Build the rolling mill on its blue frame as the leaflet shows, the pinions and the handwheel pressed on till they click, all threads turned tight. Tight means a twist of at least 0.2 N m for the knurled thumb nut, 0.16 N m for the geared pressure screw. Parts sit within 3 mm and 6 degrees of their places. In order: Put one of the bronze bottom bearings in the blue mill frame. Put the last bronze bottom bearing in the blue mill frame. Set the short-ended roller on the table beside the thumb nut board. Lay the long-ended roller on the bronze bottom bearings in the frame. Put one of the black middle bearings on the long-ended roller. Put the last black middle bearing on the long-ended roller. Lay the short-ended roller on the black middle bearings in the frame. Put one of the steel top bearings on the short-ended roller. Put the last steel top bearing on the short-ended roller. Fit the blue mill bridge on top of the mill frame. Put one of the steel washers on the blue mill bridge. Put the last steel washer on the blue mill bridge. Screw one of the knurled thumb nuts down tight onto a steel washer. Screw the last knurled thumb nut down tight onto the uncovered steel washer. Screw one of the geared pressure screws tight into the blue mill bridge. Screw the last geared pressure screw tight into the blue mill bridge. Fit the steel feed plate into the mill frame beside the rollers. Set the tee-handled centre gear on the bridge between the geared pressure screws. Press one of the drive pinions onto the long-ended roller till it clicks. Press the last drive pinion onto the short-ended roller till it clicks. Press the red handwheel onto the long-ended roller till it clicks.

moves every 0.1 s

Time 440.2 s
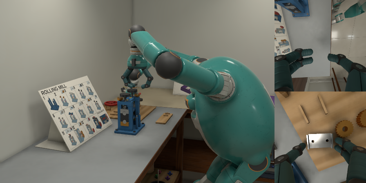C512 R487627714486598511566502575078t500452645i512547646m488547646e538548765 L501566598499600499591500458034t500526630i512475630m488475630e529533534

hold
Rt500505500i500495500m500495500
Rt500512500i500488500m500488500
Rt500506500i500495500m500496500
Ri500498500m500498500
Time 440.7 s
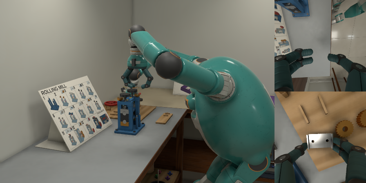C512 R487627714485598511566502575064t500459645i512540646m488540647e538548765 L501566598499600499591500458034t500526630i512475630m488475630e529533534

Rt500505500i500496500m500496500
Rt500515498i500489499m500488499
Rt500523496i500482498m500482498
Rt500523495m500482497
Rt500524495i500481497m500481497
Rm500481497
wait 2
R501490500500499500500
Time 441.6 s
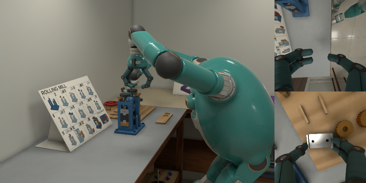C512 R487627714486598511566502575062t500460645i512539646m488539647e538548765 L501566598499600499591500458034t500526630i512475630m488475630e529533534

R504481498500498500500
R515475492500497500500
R527475486500495499500
R535476481500494499500e508484501
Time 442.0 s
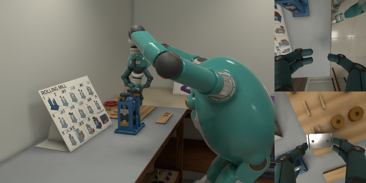C512 R495616710485598509562502579062t500460645i512539646m488539647e541544766 L501566598499600499591500458034t500526630i512475630m488475630e529533534

R540480478500494500500
R542481477500495500500
R542482477500495499500
R540482475500494499500
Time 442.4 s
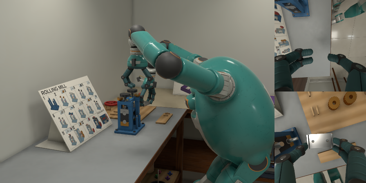C512 R512609701484598508556502583062t500460645i512539646m488539647e543538766 L501566598499600499591500458034t500526630i512475630m488475630e529533534

R536482471500493499500
R526484463501492499500e476483473
R514487456500492499500e469482462
R499491453500493500500
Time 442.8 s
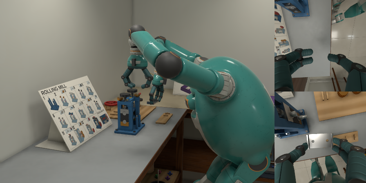C512 R524602686484598507546501589062t500460645i512539646m488539647e534531755 L501566598499600499591500458034t500526630i512475630m488475630e529533534

R485496453500494500500
R477499454500494499500
R473501457499494499500
R473504463499494500500
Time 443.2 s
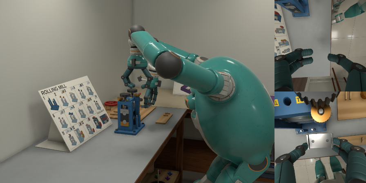C512 R513601663484599506537500593062t500460645i512539646m488539647e521532735 L501566598499600499591500458034t500526630i512475630m488475630e529533534

R474507470500494501500e486505471
R480510483500496501500
R486511494499498501500
R494507500
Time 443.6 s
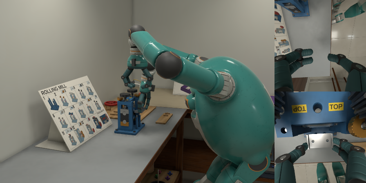C512 R506606657483598505532501595062t500460645i512539646m488539647e517535727 L501566598499600499591500458034t500526630i512475630m488475630e529533534

R498502501
hold
hold
hold
R499501501
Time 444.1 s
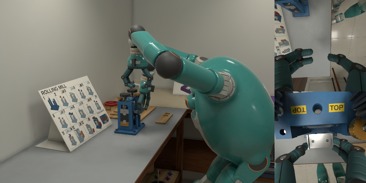C512 R505606657483598505532501595062t500460645i512539646m488539647e517535728 L501566598499600499591500458034t500526630i512475630m488475630e529533533

R497502501
R496502501
R496503501
R497504501
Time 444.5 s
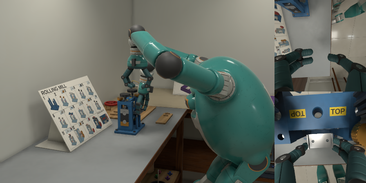C512 R504607658483598505532501595062t500460645i512539646m488539647e517536728 L501566598499600499591500458034t500526630i512475630m488475630e529533533

R498504501
R499504500
R500505500
R500505500
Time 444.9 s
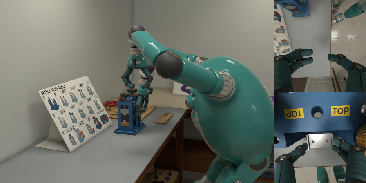C512 R503609658483598505532501595062t500460645i512539646m488539647e516538728 L501566598499600499591500458034t500526630i512475630m488475630e529533533

R500505500
R500505499
R500505499
R500504499
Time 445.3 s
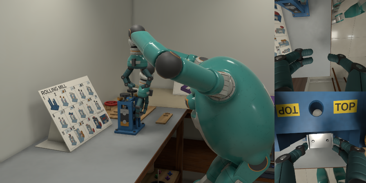C512 R503611658483598505532501595062t500460645i512540646m488540647e516539728 L501566598499600499591500458034t500526630i512475630m488475630e529533534

R500504499
hold
R500499500
hold
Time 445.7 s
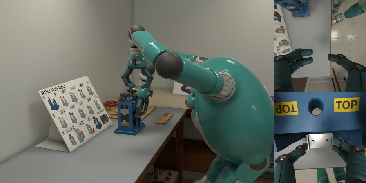C512 R503612658483598505532501595062t500461645i512540646m488540647e516539728 L501566598499600499591500458034t500526630i512475630m488475630e529533534

hold
hold
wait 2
R500500499t500517497i500485498m500485498
Rt500506500i500495500m500495500
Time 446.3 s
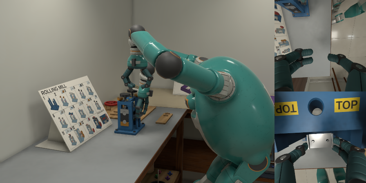C512 R503612658483598505532501595062t500460645i512540646m488540647e516539728 L501566598499600499591500458034t500526630i512475630m488475630e529533534

Rt500499500i500501500m500501500
Rt500498500i500502500m500502500
Rt500497500i500503500m500503500
Rt500496500i500503500m500504500
Rt500494500i500505500m500505500
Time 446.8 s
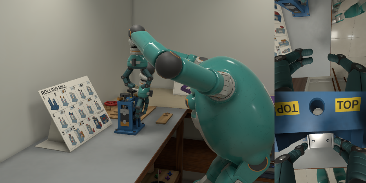C512 R503612657483598505532501595069t500457645i512543647m488543647e516539728 L501566598499600499591500458034t500526630i512475630m488475630e529533533

Ri500503500m500503500
R500499500t500497500
R502491500t500499500
R504480500500501500500t500505500i500496500m500496500
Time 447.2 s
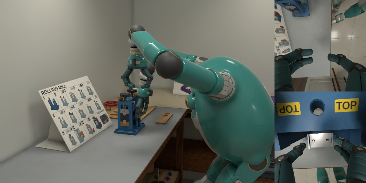C512 R504610657483598505532501595076t500453645i512546647m488546647e516539728 L501566598499600499591500458034t500526630i512475630m488475630e529533534

R509471505499506500500i500495500
R516467512498511500500t500505500m500495500
R523477525497515499500t500504500i500495500m500495500
R529489537497518499500t500503500i500498500m500497500
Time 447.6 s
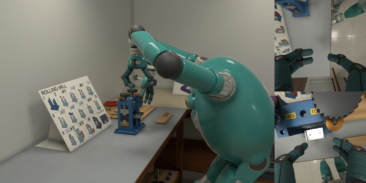C512 R511598663484599504546504589067t500458645i512541647m488542647e521532735 L501566598499600499591500458034t500526630i512475630m488475630e529533533

R530495544497519499500t500511499i500492499m500492499e529492545
R527496546497518498500t500503500i500497500m500497500
R520498548497518498500t500499500i500499500m500499500
R512500551497518498500i500502500m500502500
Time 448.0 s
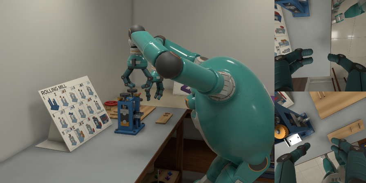C512 R522597683486599503569507572057t500463645i512537646m488537647e536531756 L501566598499600499591500458034t500526630i512475630m488475630e529533533

R502502552497520498500i500502500m500502500
R494504552498521498500
R488505551498520498500
R486506551498519498500
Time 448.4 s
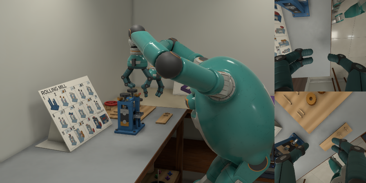C512 R520598706490599501587508548061t500460645i512539646m488539647e556536773 L501566598499600499591500458034t500526630i512475630m488475630e529533533

R485506551498518498500
R485506551499518499500
R485505550499518499500
R485505550499518498500
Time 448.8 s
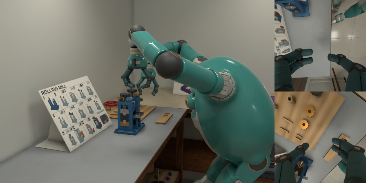C512 R513601729493600501597507522061t500460645i512539646m488539647e571539779 L501566598499600499591500458034t500526630i512475630m488475630e529533533

R484506550499518498500
R484506550499518499500
R485506550499518499500
R485506549499518499500
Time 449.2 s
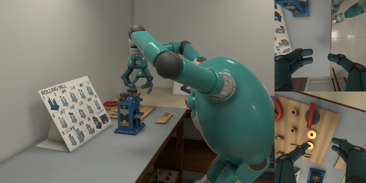C512 R506603751496600500600504494061t500460645i512539646m488539647e576540781 L501566598499600499591500458034t500526630i512475630m488475630e529533533

R486509545499518499500
R489512537500517498500
R493514522500512499500
R497515509500508500500
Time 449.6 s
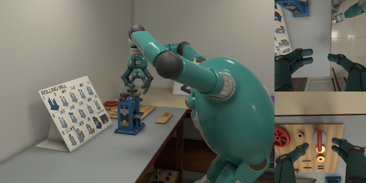C512 R501608767498600499596501470061t500460645i512539646m488539647e575542781 L501566598499600499591500458034t500526630i512475630m488475630e529533533

R499510502
R500503500
hold
hold
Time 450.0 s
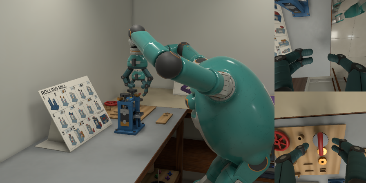C512 R501611768498600499594501467061t500460645i512539646m488539647e575542781 L501566598499600499591500458034t500526630i512475630m488475630e529533533

R500506500501500500500
R499512500
R499515499
R500514500
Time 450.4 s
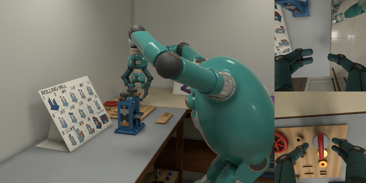C512 R501615768498600500594502467061t500460645i512539646m488539647e574543781 L501566598499600499591500458034t500526630i512475630m488475630e529533533

R500513500
R500510500
R500505499
hold
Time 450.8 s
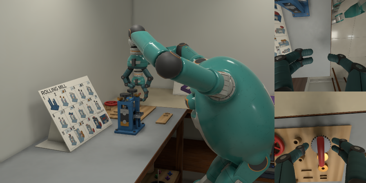C512 R501619768498600500594502467061t500460645i512539646m488539647e573544781 L501566598499600499591500458034t500526630i512475630m488475630e529533533

R500500500
Rt500504500i500496500m500496500
Rt500512500i500488500m500488500
Rm500488500
Rt500508500i500493500m500493500
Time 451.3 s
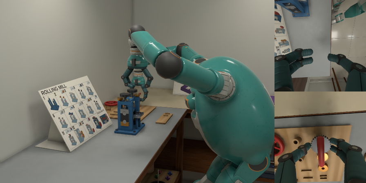C512 R501619768498600500594502467046t500468645i512531647m488531647e573544781 L501566598499600499591500458034t500526630i512475630m488475630e529533533

Rt500505499i500496499m500497499
Rt500513496i500490497m500491497
Rt500521493i500484496m500484496
Rm500484496
Rt500522493i500482496m500482496
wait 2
R500491500
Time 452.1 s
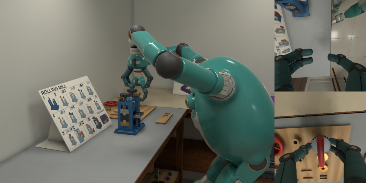C512 R501619768498600500595501467043t500470645i512530646m488530646e573544781 L501566598499600499591500458034t500526630i512475630m488475630e529533533

R500481499
R499473496
R498469490
R497469475
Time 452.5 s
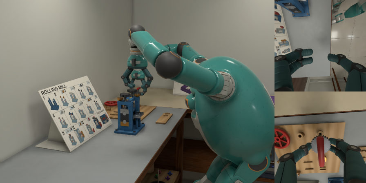C512 R500607764498600500594502467043t500470645i512530646m488530647e574542781 L501566598499600499591500458034t500526630i512475630m488475630e529533534

R495472460
R494475453
R493476451
R493476451500500499500e473494490
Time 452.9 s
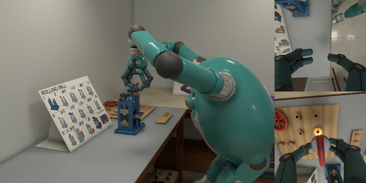C512 R498596743498600500594502467042t500470645i512530646m488530647e566541779 L501566598499600499591500458034t500526630i512475630m488475630e529533534

R494476451e471491487
R494476451
R494477451
R494476451
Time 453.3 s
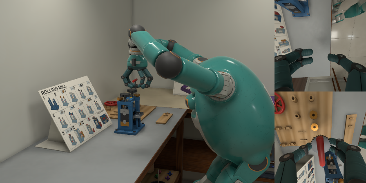C512 R495586722499600500594501467042t500470645i512530646m488530647e553538772 L501566598499600499591500458034t500526630i512475630m488475630e529533534

R493476451
R493476451
R494477451e470486470
R494476451
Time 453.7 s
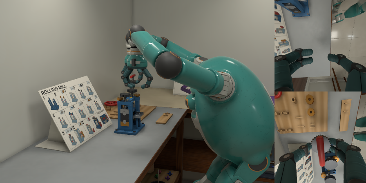C512 R493576700499600499594501467042t500470645i512530646m488530647e539533760 L501566598500600499591500458034t500526630i512475630m488475630e529533534

R494476452
R494476451500499500500
R494478451
R493484449
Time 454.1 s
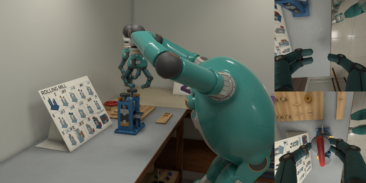C512 R490566678499600500595500468042t500470645i512530646m488530647e528527743 L501566598499600499591500458034t500526630i512475630m488475630e529533534

R494494451
R495513462
R497530475e489510486
R498531489e494510497
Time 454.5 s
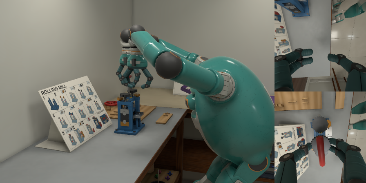C512 R489574663500600500595500468042t500470645i512530646m488530647e521528730 L501566598499600499591500458034t500526630i512475630m488475630e529533534

R500521497
R500510500
R500502500
hold
hold
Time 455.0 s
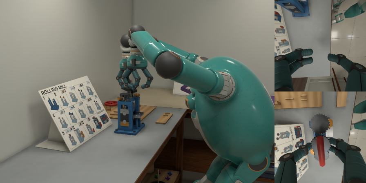C512 R489578663499600499595500468042t500470645i512530646m488529647e520530730 L501566598499600499591500458034t500526630i512475630m488475630e529533533

R500500500499500500500
R500502499
R500504499499500501500
R500505500
